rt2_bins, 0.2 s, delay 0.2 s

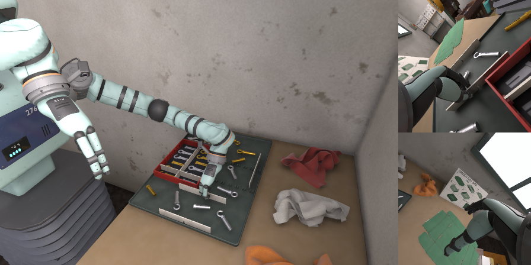R 437 -98 1183, 0 0 -100, 89 -45 0, 81, tips 13 -10 103, 18 89 104, 3 90 105. L 553 183 826, 0 0 -100, 8 100 0, 1, tips 13 -33 105, 20 -46 105, 6 -46 105. Camera 734 -326 1439, -30 77 -56, 94 34 -4

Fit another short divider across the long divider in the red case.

0 128 128 128 128 128 128 0 128 128 128 128 128 128 128 128 128 128 128 135 128 128 128 255 128 128 128 128 128 128 128 129 128
